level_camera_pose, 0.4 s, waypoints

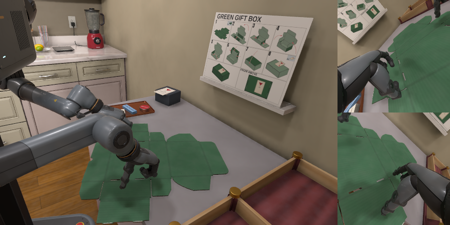R -67 477 494, -10 99 -4, 78 10 62, 69, tips 16 -12 122, 29 103 124, 6 44 75, -13 40 67. L -187 488 766, 19 98 7, -97 20 -16, 28, tips 17 -16 108, 27 -77 109, 6 -44 75, -13 -40 67. Base. Camera 529, 2 45 89, 100 -4 0
R483619374490599496578510562069t500500500i500500500m500500500r500500500 L453622441519598507403520484028t500500500i500500500m500500500r500500500 B500500500

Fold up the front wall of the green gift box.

R480617382494600497558506581071t500499500i500503499 L436623425539591514413542474028
